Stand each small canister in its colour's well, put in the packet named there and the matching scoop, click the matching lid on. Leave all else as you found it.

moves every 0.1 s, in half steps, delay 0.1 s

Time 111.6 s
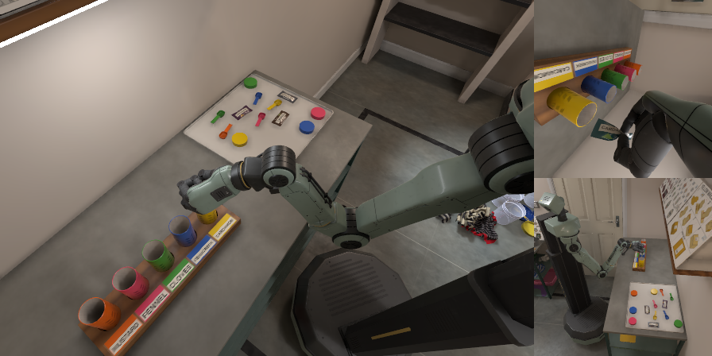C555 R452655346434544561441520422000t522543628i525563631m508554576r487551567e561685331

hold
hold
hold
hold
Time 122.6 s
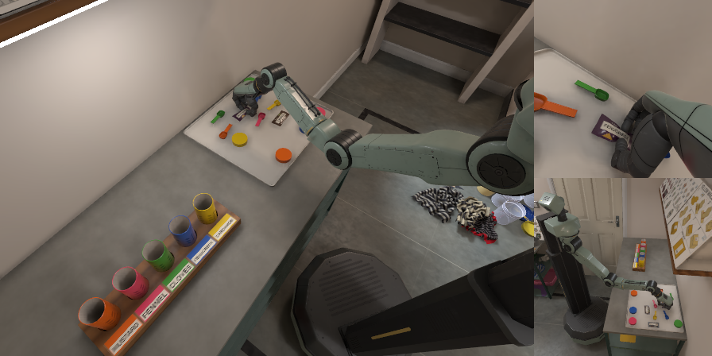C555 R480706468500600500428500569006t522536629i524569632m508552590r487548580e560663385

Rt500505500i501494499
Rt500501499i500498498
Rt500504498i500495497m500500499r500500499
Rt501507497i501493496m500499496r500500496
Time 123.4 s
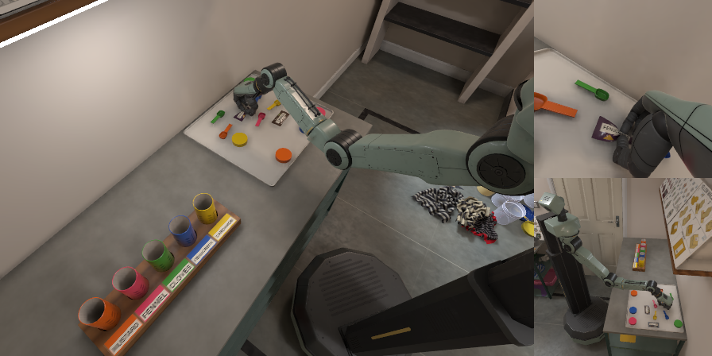C555 R480706468500600500428500569000t522541628i525562630m508552585r487548576e560663385

R490444476505492494500m500500496r500501497
R484434451508484489500i501494497m500500496r500501497
R475436422515476483500t500507497m500500496r500501497
R468444401521470478500r500501497
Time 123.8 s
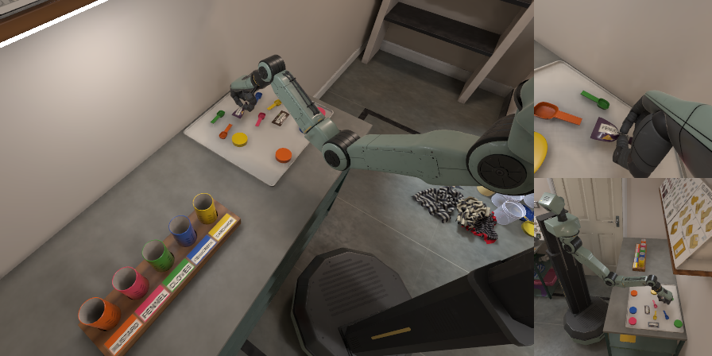C555 R479695462504600504424500565000t523541629i525562630m508552580r487549572e557663383

R465452388524466478500m500501498
R463456384525466479500r500501498
R464460383527466480500m500502499r500502498
R465464381527464480500m500501499
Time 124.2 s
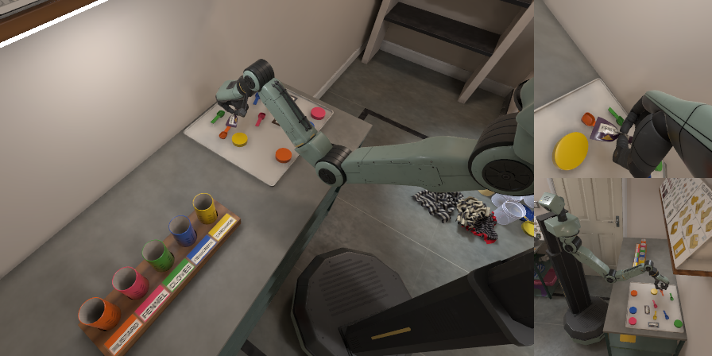C555 R472683440515596525411503545000t523541629i525562630m508553577r487550568e551668370

R466466379527464483500
R466466379528464486500
R468466381529464487500
R470468382530464489500
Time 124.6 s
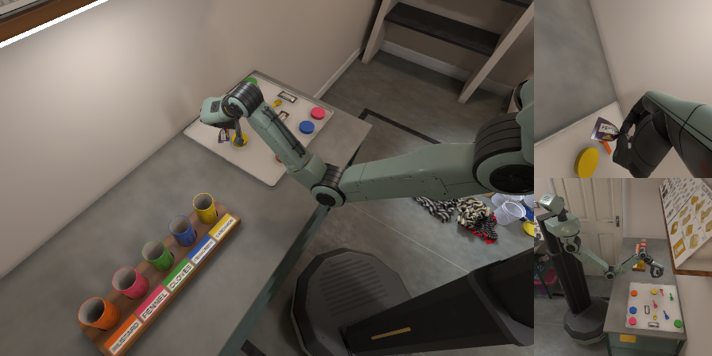C555 R464675415516586549402507520000t523541629i525562630m508554576r487552567e548672355

R470470382530464492500
R470470382532464493500
R470470382532464496500
R470470385533464499500
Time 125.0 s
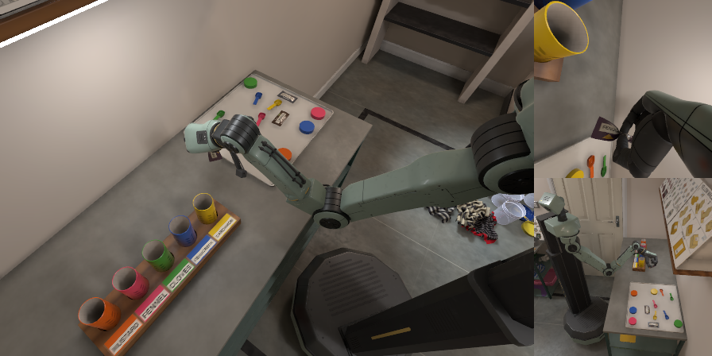C555 R457667389504570571401511494000t523541629i525562630m508554576r487552567e547676340

R473470387532464501500
R473472387530462502500
R473474387531462505500
R473474387531462508500
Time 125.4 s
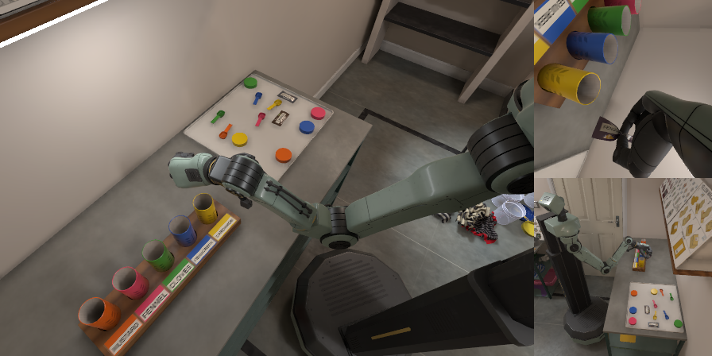C555 R449659364481550584406515470000t523541629i525562630m508554576r487552567e551679327

R474476390529462511500
R475480395526462512500
R478488415523468509500
R484500437517476507500
